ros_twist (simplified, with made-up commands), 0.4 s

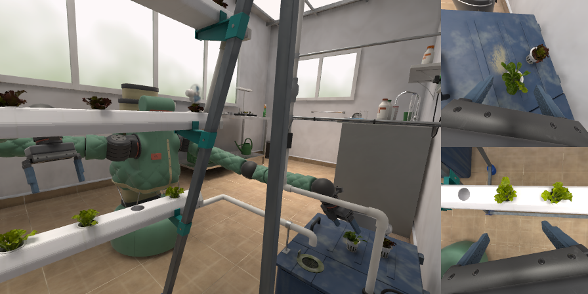R 510 -578 318, 33 9 -94, 26 -97 0, 110. L 1150 274 104, 44 42 -80, 84 -49 21, 86. Camera 1262 -688 549, -66 74 -16, 74 67 5

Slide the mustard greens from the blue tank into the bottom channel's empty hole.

right_twist: {linear: {x: 0.000, y: 0.000, z: 0.000}, angular: {x: 0.00, y: 0.00, z: 0.00}}
right_gripper: {position: 0.110}
left_twist: {linear: {x: 0.036, y: 0.026, z: -0.088}, angular: {x: 0.00, y: -0.01, z: 0.02}}
left_gripper: {position: 0.086}
